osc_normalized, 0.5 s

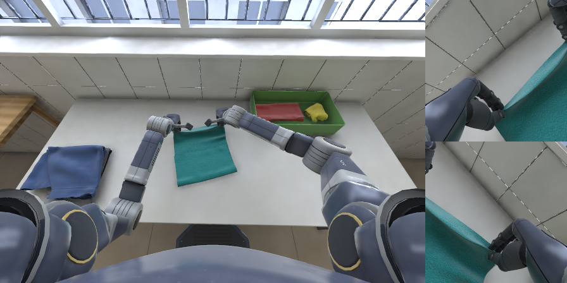R 611 -40 842, 8 2 -100, 96 27 8, 0, tips 16 37 125, 22 52 126, 4 51 126, -13 47 122, -28 49 109. L 576 176 840, 8 0 -100, -100 2 -8, 0, tips 17 -37 124, 22 -51 126, 6 -51 126, -12 -47 121, -27 -49 110. Base. Head 0 58. Camera 103 0 1487, 53 0 -85, 0 -100 0

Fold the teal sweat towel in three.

[-0.032, 0.031, 0.154, 0.018, -0.041, 0.072, 1.00, 0.000, 0.000, 0.000, 0.000, 0.000, 0.000, 0.000, 0.000, 0.000, 0.000, 0.000, 0.000, 0.000, 0.000, 0.000, -0.118, 0.010, 0.160, -0.003, -0.047, 0.073, 1.00, 0.000, 0.000, 0.000, 0.000, 0.000, 0.000, 0.000, 0.000, 0.000, 0.000, 0.000, 0.000, 0.000, 0.000, 0.000, 0.000, 0.000, 0.000, 0.000, 0.000]
